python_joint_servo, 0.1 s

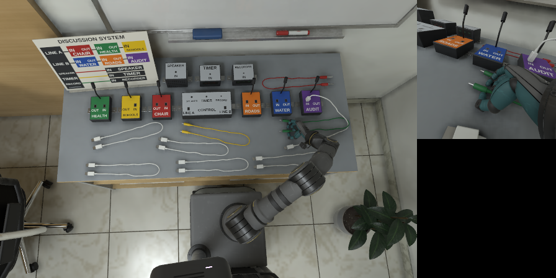R joints 54 54 2 86 61 59 -82, 441 -249 -2, 2 57 -82, 100 -2 0, 10, tips 15 23 90, 15 55 91, 5 37 63. Torso joints 474. Base. Camera 113 136 1280, 23 -2 -97, -4 -100 2
arm.servo_j([0.947, 0.940, 0.026, 1.509, 1.056, 1.022, -1.436])
arm.gripper.move(0.010)
arm.move_thumb(0.015, 0.023, 0.090)
arm.move_index(0.015, 0.055, 0.091)
arm.move_middle(0.005, 0.037, 0.063)
torso.move(0.474)
base.move(0.000, 0.000, 0.000)

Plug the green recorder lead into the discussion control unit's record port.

arm.servo_j([0.948, 0.942, 0.027, 1.511, 1.058, 1.018, -1.439])
arm.gripper.move(0.005)
arm.move_thumb(0.015, 0.026, 0.090)
arm.move_index(0.015, 0.051, 0.091)
arm.move_middle(0.005, 0.036, 0.062)
